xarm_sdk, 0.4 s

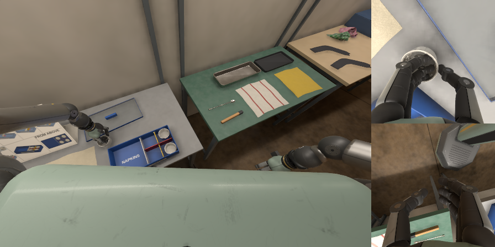R 229 -399 141, -5 14 -99, -33 93 15, 21, tips 0 -20 144, 23 19 146, 0 19 146, -23 19 147. L 418 546 44, 1 0 -100, 97 -23 0, 3, tips 0 17 145, 23 -10 148, 0 -4 145, -23 -15 147. Base. Camera 119 2 823, 47 1 -88, 3 -100 0
right.set_servo_cartesian([228.9, -399.3, 141.2, 171.6, 0.2, -160.5])
right.set_gripper_position(143)
right.move_thumb(0.0, -20.2, 144.4)
right.move_index(23.0, 18.8, 146.2)
right.move_middle(0.0, 18.8, 146.1)
right.move_ring(-23.0, 19.1, 146.9)
left.set_servo_cartesian([417.9, 545.8, 44.5, 179.7, -0.1, 76.7])
left.set_gripper_position(22)
left.move_thumb(0.0, 17.0, 144.7)
left.move_index(23.0, -10.0, 147.7)
left.move_middle(0.0, -4.0, 145.0)
left.move_ring(-23.0, -15.5, 146.9)
base.move(0.0, 0.0, 0.0)

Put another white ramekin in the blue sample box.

right.set_servo_cartesian([228.7, -399.4, 141.3, 171.6, 0.3, -160.5])
right.set_gripper_position(148)
right.move_thumb(0.0, -20.6, 144.5)
right.move_index(23.0, 18.0, 146.1)
right.move_middle(0.0, 18.9, 146.0)
right.move_ring(-23.0, 19.0, 147.0)
left.set_servo_cartesian([416.0, 538.0, 107.9, 179.6, -0.1, 76.7])
left.set_gripper_position(0)
left.move_thumb(0.0, 5.0, 140.5)
left.move_index(23.0, 1.1, 143.0)
left.move_middle(0.0, -1.7, 143.8)
left.move_ring(-23.0, -7.4, 143.8)
